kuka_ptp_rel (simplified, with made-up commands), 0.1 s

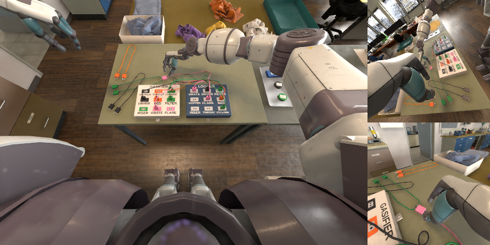R joints 81 22 -104 69 118 -27 -3, 723 110 45, -35 40 -85, 78 62 -3, 19, tips 21 31 153, 22 86 155, 9 55 93. L joints 47 74 -25 100 110 -85 -55, 555 462 352, 0 1 -100, -26 96 1, 19, tips 21 -31 153, 22 -86 155, 9 -55 93. Torso joints 563. Base. Head 0 69. Camera 91 0 697, 36 0 -93, 0 -100 0

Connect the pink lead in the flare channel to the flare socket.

R: PTP_REL {A1 -0.43, A2 0.29, A3 -0.19, A4 0.66, A5 -0.04, A6 1.62, A7 1.42}
R: GRIP(19.5)
L: GRIP(19.8)
